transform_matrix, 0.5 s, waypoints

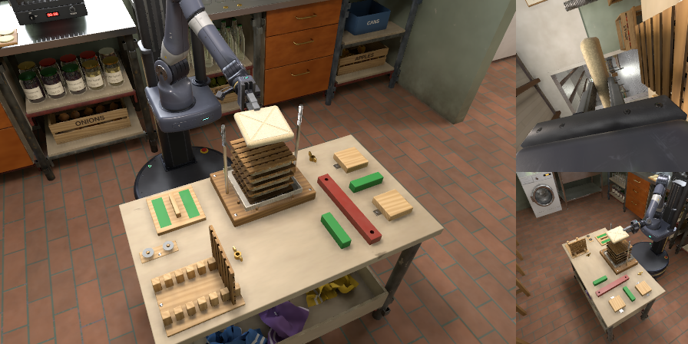R 580 143 323, 99 -8 -10, -10 0 -99, 24. Base. Camera 1510 -292 1055, -64 31 -70, 42 91 1
matrix: -0.080 -0.102 0.992 0.580 -0.997 -0.002 -0.081 0.143 0.010 -0.995 -0.102 0.323; gripper: 0.024
base: 0.000 0.000 0.000

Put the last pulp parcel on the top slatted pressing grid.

matrix: -0.003 -0.140 0.990 0.560 -1.000 -0.002 -0.003 0.147 0.003 -0.990 -0.140 0.259; gripper: 0.000
